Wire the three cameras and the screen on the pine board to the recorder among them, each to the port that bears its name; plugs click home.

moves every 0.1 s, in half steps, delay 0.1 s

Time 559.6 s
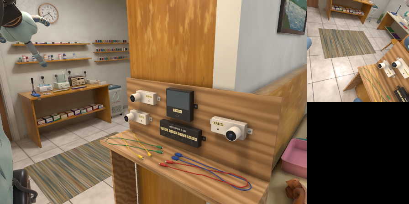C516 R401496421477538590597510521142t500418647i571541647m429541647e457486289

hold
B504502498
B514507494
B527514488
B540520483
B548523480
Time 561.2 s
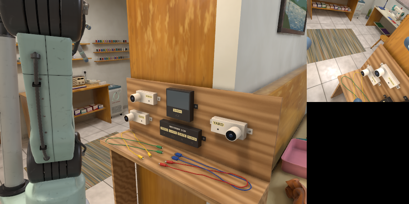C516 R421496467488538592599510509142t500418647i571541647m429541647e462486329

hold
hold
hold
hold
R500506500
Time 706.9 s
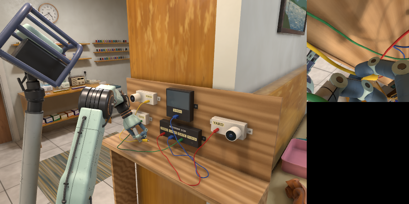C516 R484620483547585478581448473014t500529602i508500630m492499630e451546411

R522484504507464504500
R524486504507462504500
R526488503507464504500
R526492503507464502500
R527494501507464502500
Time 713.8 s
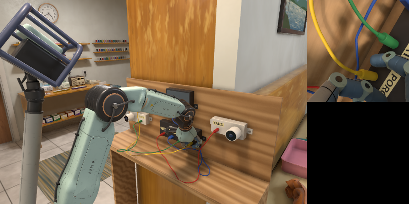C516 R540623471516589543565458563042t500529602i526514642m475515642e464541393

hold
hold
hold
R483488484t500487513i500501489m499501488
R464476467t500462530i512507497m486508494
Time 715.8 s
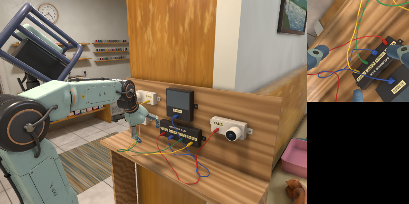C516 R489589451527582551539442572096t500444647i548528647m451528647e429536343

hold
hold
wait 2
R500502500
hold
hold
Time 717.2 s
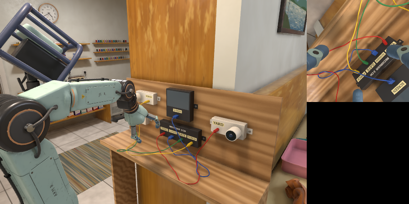C516 R489590451527582551539442572096t500444647i548528647m451528647e430536343

done
